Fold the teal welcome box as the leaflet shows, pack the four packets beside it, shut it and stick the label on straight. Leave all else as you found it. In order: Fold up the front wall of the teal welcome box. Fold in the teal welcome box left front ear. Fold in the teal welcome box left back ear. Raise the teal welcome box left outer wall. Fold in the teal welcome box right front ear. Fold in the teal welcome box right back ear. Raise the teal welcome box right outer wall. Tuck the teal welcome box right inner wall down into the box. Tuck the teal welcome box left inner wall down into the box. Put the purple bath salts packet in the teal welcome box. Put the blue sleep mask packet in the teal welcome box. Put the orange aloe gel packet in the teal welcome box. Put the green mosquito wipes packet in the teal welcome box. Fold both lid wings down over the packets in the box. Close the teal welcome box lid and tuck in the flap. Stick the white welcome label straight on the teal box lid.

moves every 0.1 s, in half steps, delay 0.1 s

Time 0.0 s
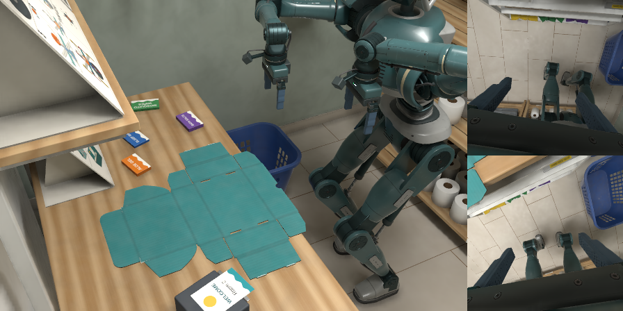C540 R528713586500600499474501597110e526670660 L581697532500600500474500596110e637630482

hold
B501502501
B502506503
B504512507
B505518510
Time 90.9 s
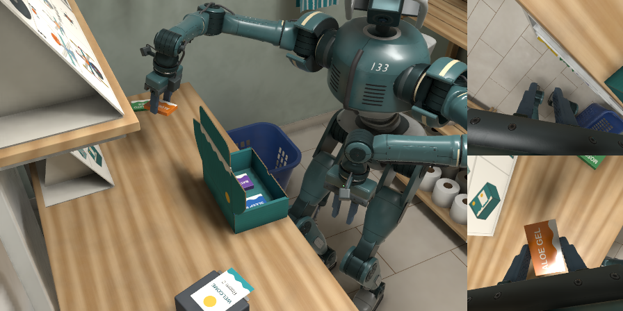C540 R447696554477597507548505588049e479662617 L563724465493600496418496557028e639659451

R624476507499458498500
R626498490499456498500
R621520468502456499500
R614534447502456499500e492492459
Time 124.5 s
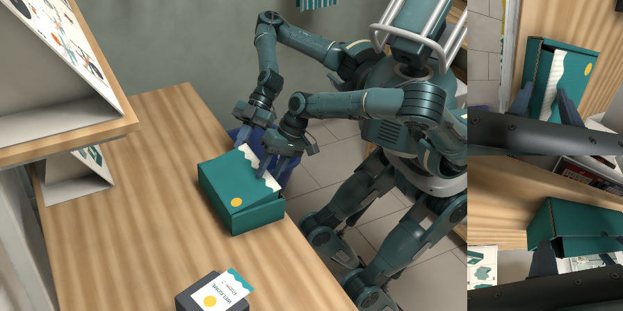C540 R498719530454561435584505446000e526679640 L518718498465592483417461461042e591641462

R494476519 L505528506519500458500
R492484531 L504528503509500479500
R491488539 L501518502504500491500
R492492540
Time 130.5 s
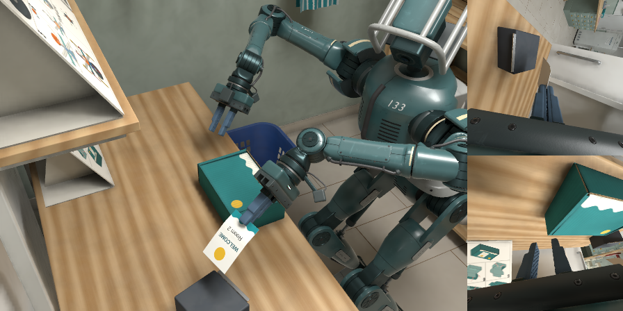C540 R482707533456570444580502440027e526672635 L503688431432550446461413469000e610655434

R450462418521522475500 L542500609500506500500
R479470421522526473500 L535504601499506498500
R510480429524528472500 L529508589501504497500
R526486434527528470500 L525510586502504499500
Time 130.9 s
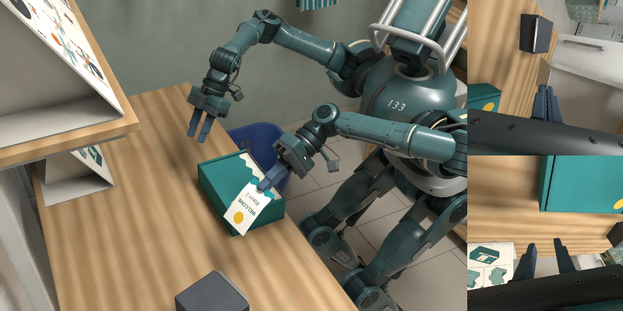C540 R471699515464586463569497427030e520663604 L513688455430549449460413471000e610650438

R549496438528530467500 L521514591500506500500
R576510442530534462500 L516518600500508500500e463476546
R572514457526530468500 L507522607500510500500e453478556
R541508479514516484500 L491528616500512500500e438486567
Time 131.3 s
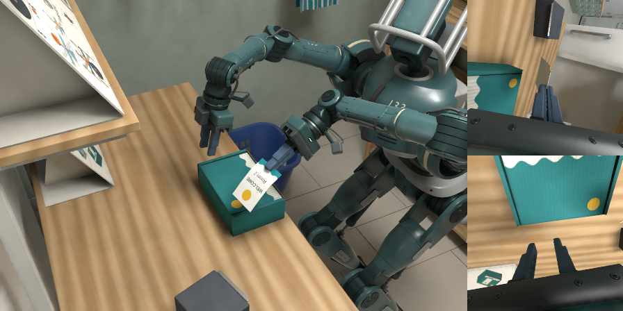C540 R482699501484598489549498413030e527662571 L517691476427550453458413473000e603645446

R509502495 L469534618500514500500e428498574
L439530607500516500500e427512572
L430522582502514499500
L460510539500508500500
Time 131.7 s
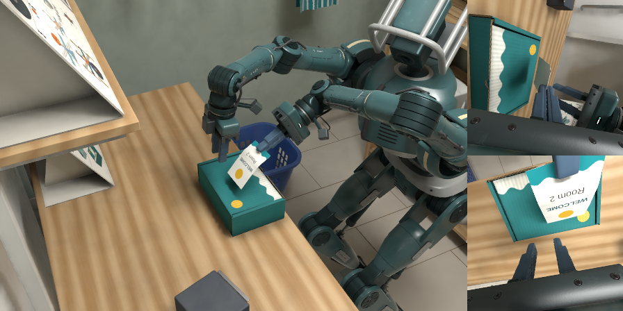C540 R487700498491600496543500410030e531664562 L510697501423550460456413477000e588644462

L489502508
hold
hold
R500500500
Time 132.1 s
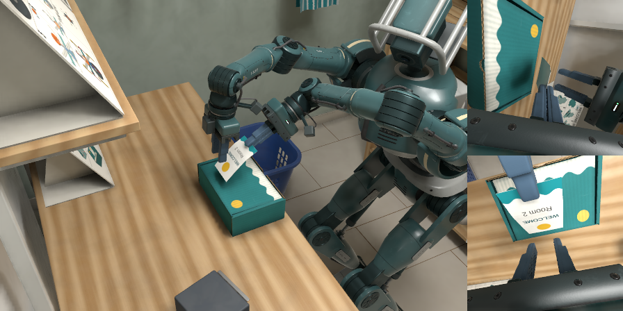C540 R487700498491599496543500410030e531663562 L505698506422550462455413479000e584646466

L502500499
R503514501 L500516500
R503532501 L501536502500502500500
R504542503 L502546504
